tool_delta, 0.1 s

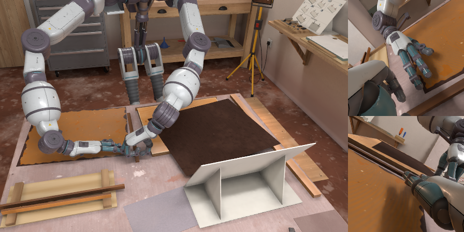R -312 955 989, 30 94 13, 94 -32 15, 35, tips 73 128 92, 38 177 120, 6 189 125. L -145 889 955, -4 100 -2, 97 4 25, 12, tips 24 -35 133, 26 -81 135, 9 -54 92. Base. Camera 1678, 1 57 82, 100 -2 0

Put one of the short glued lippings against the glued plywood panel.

R499500501500500500501t500500500i500499501m500500500 L500500504500500500499t500500500i500500500m500500500 B500500500
